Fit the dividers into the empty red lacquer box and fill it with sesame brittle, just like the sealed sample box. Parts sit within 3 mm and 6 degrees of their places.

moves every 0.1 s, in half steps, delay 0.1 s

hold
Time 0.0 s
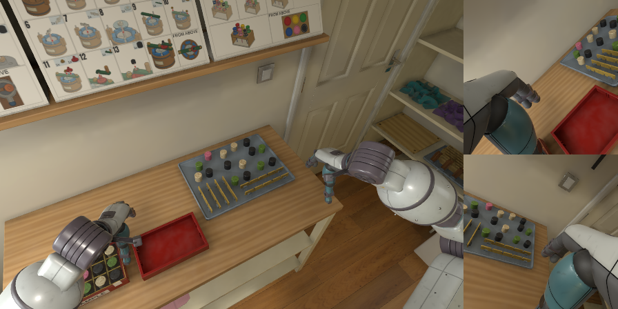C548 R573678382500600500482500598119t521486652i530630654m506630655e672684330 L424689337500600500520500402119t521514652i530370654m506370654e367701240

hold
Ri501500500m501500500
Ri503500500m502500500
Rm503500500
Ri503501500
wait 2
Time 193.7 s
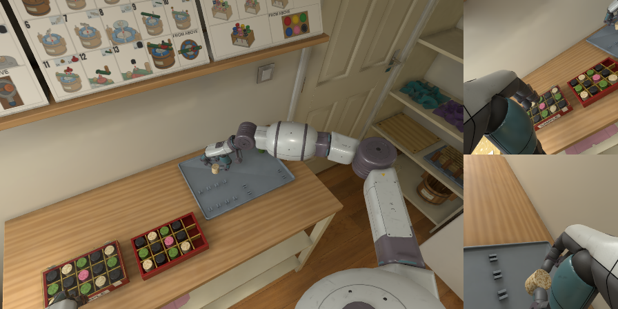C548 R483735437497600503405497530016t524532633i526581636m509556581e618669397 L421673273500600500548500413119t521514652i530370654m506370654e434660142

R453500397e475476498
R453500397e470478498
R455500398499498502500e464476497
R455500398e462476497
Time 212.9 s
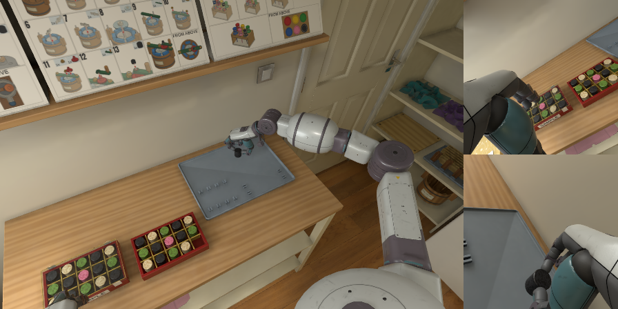C548 R509735461497600503409496542015t524533633i526582636m509555582e633670395 L421673273500600500548500413119t521514652i530370654m506370654e434660142

R458500390
R458500392500496500500e495478498
R458498392500496500500e490474498
R458500390498496499500e486472498
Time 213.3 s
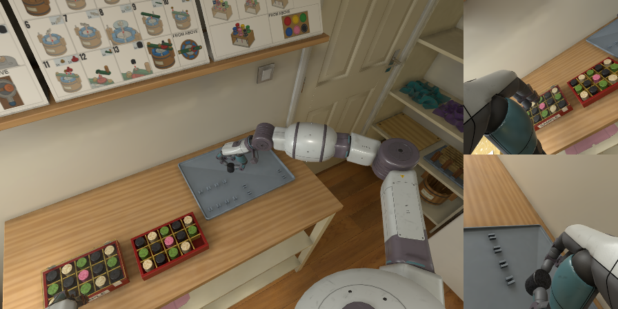C548 R500735439497600503408496539015t524533633i526582636m509555582e634666394 L421673273500600500548500413119t521514652i530370654m506370654e434660142

R458500390498496499500e480478500
R458500390498494499500e478482501
R458502392e471484502
R460500393499496502500e464484502
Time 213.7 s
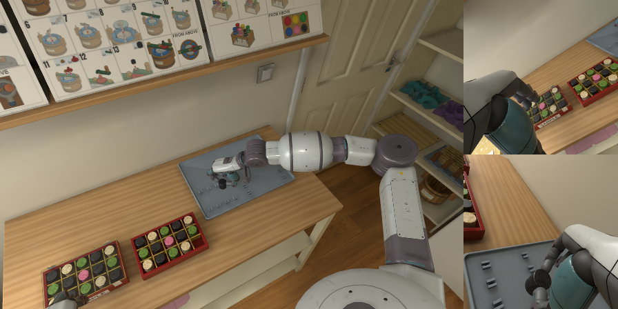C548 R492735417497600502407496536015t524533633i526582636m509555582e630662394 L421673273500600500548500413119t521514652i530370654m506370654e434660142

R460500393499496502500e460484502
R460500391498496499500e457486503
R458500390498496499500e448488504
R458500390500494500500e446488503
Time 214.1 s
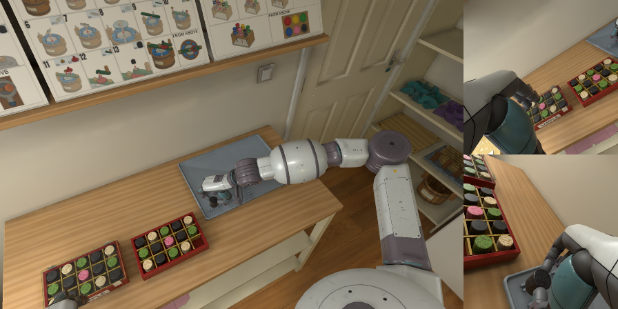C548 R483735395496600502406496534015t524533633i526582636m509555582e622658394 L421673273500600500548500413119t521514652i530370654m506370654e434660142

R458500392e436486501
R460500393499496502500e433490499
R464502403497496501500e437494499
R472508420
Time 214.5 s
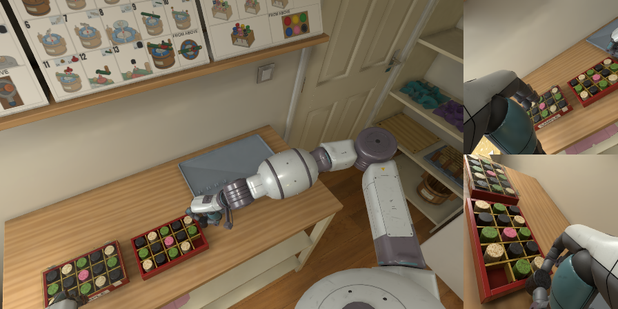C548 R474735373496600502405495531015t524533633i526582636m509555582e609656394 L421673273500600500548500413119t521514652i530370654m506370654e434660143

R482516451500498500500
R491520476
R498514495
hold
